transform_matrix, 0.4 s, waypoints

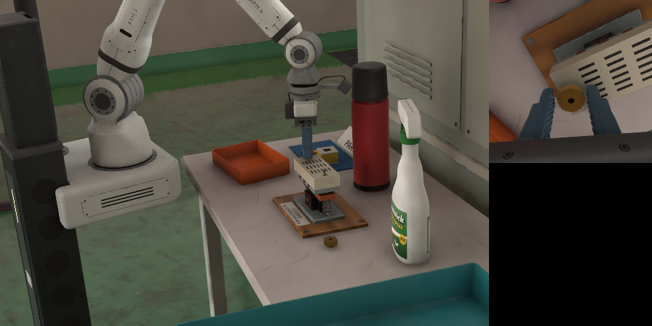R 384 -322 930, -1 0 -100, -53 -85 1, 33. Camera -471 -1783 1553, 40 84 -36, 89 -46 -8
matrix: 0.845 -0.534 -0.011 0.384 -0.534 -0.845 -0.001 -0.322 -0.009 0.006 -1.000 0.930; gripper: 0.033

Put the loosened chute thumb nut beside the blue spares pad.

matrix: 0.850 -0.527 -0.011 0.384 -0.527 -0.850 0.000 -0.322 -0.009 0.006 -1.000 0.930; gripper: 0.021
